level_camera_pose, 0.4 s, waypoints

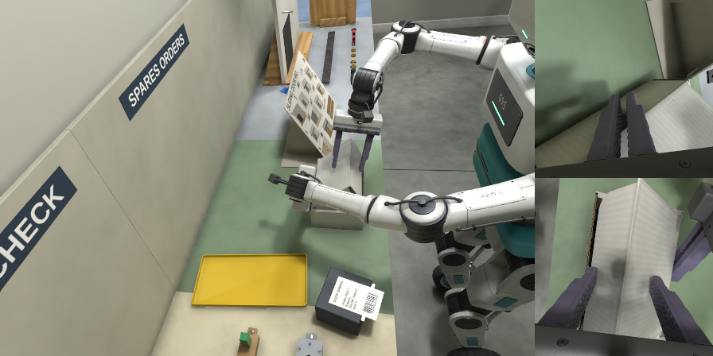R 143 734 788, -19 96 -18, -97 -16 18, 70. L 23 831 794, 13 73 67, 27 -67 69, 8. Base. Camera 891, -10 69 72, 99 14 0
R536684447481596482403484518070 L506708449513573567527433569008 B500500500

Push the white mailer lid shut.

R536691447473595484405476518070 L506708449513573567527433569009 B501500500
